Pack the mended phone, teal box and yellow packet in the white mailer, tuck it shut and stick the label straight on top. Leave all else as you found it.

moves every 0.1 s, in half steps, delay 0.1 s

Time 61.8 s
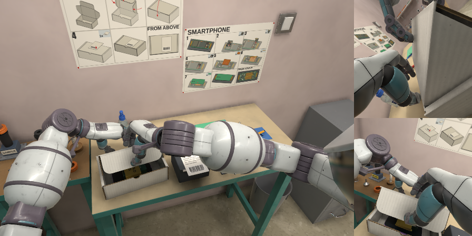C537 R466638387458590512465472589054t523517653i530591654m506592654e606634373 L449660414518594530409528468050t522477653i530407655m506407654e416639284

R500510500511500504500
R500508500509500504500t499504500i500497500m500497500
R500512498509500504500t499504500m500496500
R501516496511500504500i500497500
R503520493513500505500t499505500i500497500m500496500
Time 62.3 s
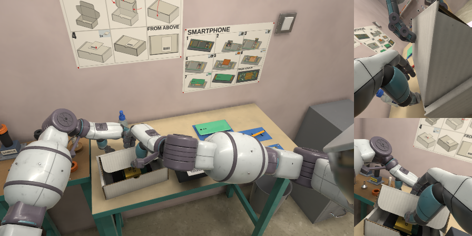C537 R466640386455587520466462586049t522519653i530588654m506590654e608638370 L449660414518594530409528468050t522477653i530407655m506407654e416638284

R504524491518500506500i500497500e519520486
R504528491520502508500t499506499m500496500e521524483
R504530491520502508500
R504530491518500508500
R503526495516500507500
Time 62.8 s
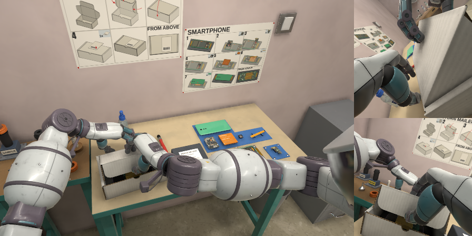C537 R467645384449579536469445578046t522521653i530586654m506589654e613643367 L449660414518594530409528468050t522477653i530407655m506407654e416639284

R502522498511500506500t500504500 L500502502
hold
hold
hold
hold
R498512502504500501500
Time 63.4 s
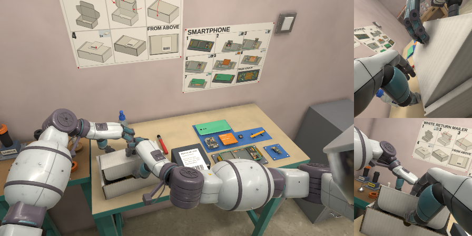C537 R467647383447574541471438573046t522520653i530585654m506589654e615647363 L449660414518594530409528468050t522477653i530407655m506407654e416639284

R500514500t500504500
R501508494491502496500t500501500m500499500e495496503
R499500488476500491500t500499500i500501500m500500499e483486514
R498498488471500490500m500500499e481482516
R500500490473500489500t501499500i500501500
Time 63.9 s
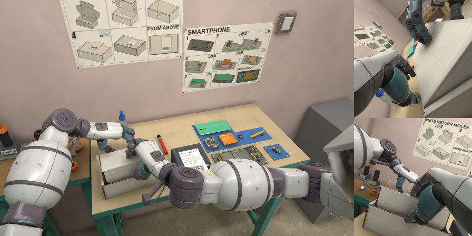C537 R468648381448577537470443577049t521519653i530586654m506592655e614646364 L449660414518594530409528468050t522477653i530407655m506407654e416639284

R502500489478500490500i500502500m500498500
R503508487484500493500t500497500i500504500m500499500
R504514489491500496500t500494500i500509500m500505499
R504520489t499493500i500512501m500507499
R504526489500500500500t500496500i500510501m500506499
